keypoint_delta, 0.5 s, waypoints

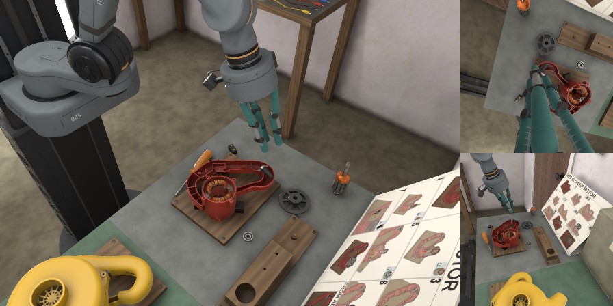R 95 534 536, 31 94 -11, 35 -22 -91, 24. Camera 670, 1 73 68, 100 -2 0

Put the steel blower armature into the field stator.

R669496460513495506500500502
